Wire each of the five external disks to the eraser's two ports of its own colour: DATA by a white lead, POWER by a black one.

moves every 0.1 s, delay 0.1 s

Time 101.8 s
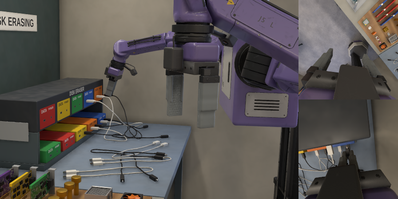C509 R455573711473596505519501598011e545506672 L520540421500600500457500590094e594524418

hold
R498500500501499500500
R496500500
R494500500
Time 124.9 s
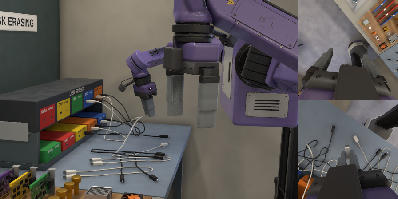C509 R503581642525596513547500411016e559511679 L520540421500600500458500591094e594524418

R470500490500547500500
R470500490500546501500
R470500490500546501500
R470500490500547501500
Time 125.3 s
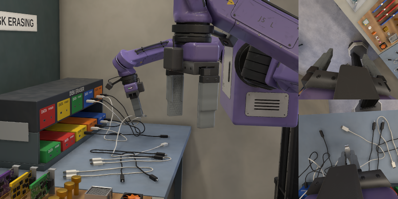C509 R492582639528596497490500401016e550509675 L520540421500600500458500591094e594524418

R471501491500547500500
R473502492500547500500
R475504493500546500500
R478506494500547501500e499502500
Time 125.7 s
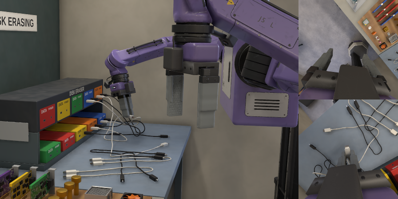C509 R481582635522596482437500423016e545506673 L520540421500600500458500591094e594524418

R480508495500547501500e503502502
R482510496500547500500e504503503
R483510496500546500500e503501502
R484511497500546500500e503501502
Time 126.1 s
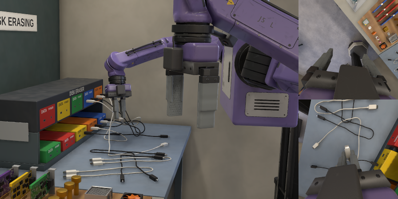C509 R474585634508596473404500471016e545507673 L520540421500600500458500591094e594524418

R483510496500547500500
R483510497500547500500
R483510496500547500500
R483510496500547500500
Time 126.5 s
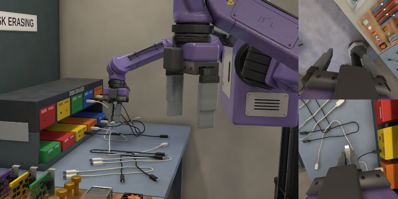C509 R468589633493596473404501528016e546506673 L520540421500600500458500591094e594524418

R483510496500547500500e489490491
R483510496500547500500e486488488
R483510496501547500500e482486484
R483510496501547500500
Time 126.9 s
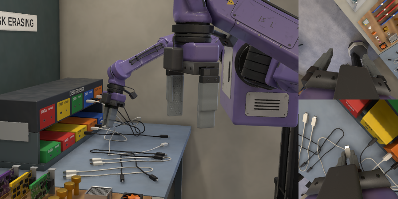C509 R461592631480596482435501576016e542502670 L520540421500600500458500591094e594524418

R483510496500547500500
R483510497500546501500 L500500500
R480511498500540501500
R476513499500533500500e472500469
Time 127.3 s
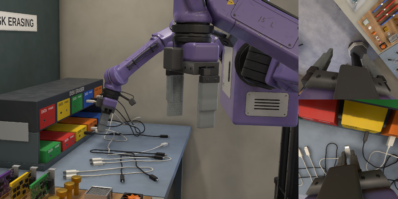C509 R455596630473596496488501599016e533496661 L520540421500600500458500591094e594524418

R475513501500521500500
R478512503
R485508503500503501500
R492504502
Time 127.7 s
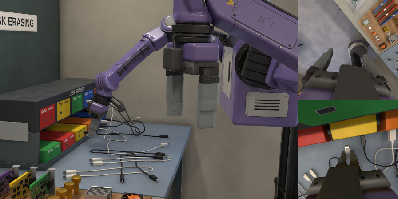C509 R447601630473596505518500598016e524497652 L520540421500600500458500591094e594524418

hold
R499500500500500500500
hold
R500500500
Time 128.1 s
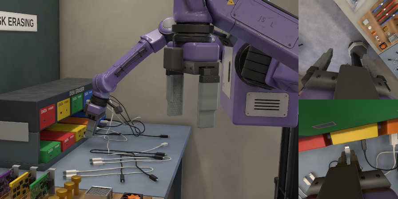C509 R445602631473596505519500598016e523499651 L520540421500600500458500591094e594524418

hold
hold
R498500500
R495500500
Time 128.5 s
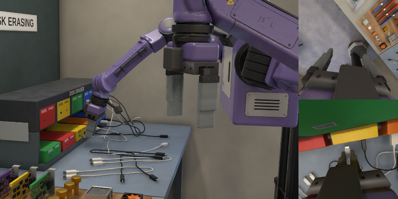C509 R445602631473596505519500598016e523499651 L520540421500600500458500591094e594524418

R493500500
R493500500
R493500501
R494500501
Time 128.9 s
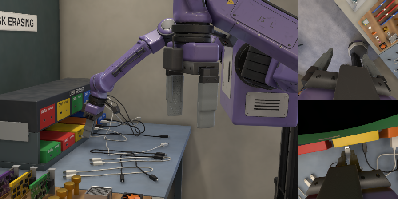C509 R442602631473596505519500598016e522500650 L520540421500600500458500591094e594524418

R493500501
R492500502
R490500502
R489500502
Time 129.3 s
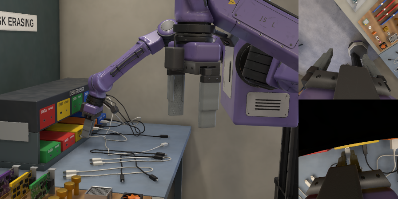C509 R441602631474596505519500598016e521501649 L520540421500600500458500591094e594524418

R487500502
R487500502
R487500502
R484500503
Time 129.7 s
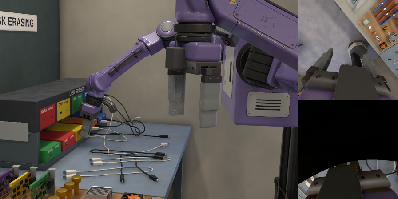C509 R440602631475597505519500598016e520502649 L521539421500600500458500591094e594524418

R482500503
R479501504
R477501504
R495505501500500499500
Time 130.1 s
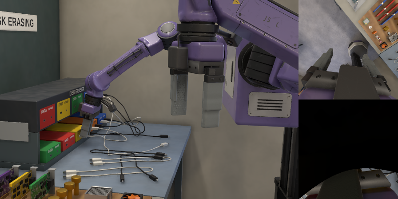C509 R440602631477597504518500598016e519504648 L522539420499600500458500591094e594524418

hold
hold
hold
hold
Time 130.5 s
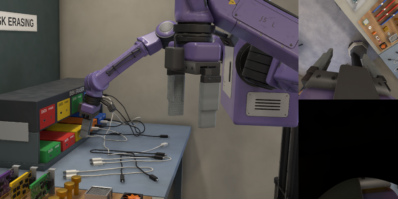C509 R440602631478597505518499598016e520503648 L520540421500600500458500591094e594524418

R494505501 L496500501
R494505501499500501512
R496505501
R500504500500500500500
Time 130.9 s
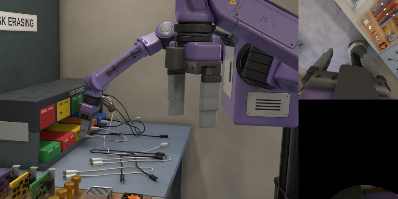C509 R439602632477597504518500598028e519503648 L520540421500600500458500591094e594524418

hold
R504498500 L502500500
hold
hold
